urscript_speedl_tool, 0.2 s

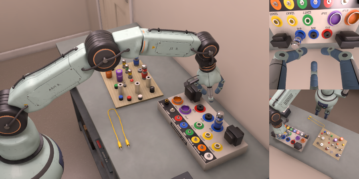R 272 759 831, 22 97 9, 12 -12 99, 39, tips 0 -28 146, 23 14 146, -24 14 146. Base. Camera 951, -3 66 75, 100 4 0

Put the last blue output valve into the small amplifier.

speedl(in_tool([0.152, 0.179, -0.021, -0.01, 0.03, -0.02]), a=5)
rq_move(179)
set_thumb([0.000, -0.006, -0.001])
set_index([0.005, -0.001, 0.003])
set_middle([0.000, 0.000, 0.000])
set_base([0.000, 0.000, 0.00])
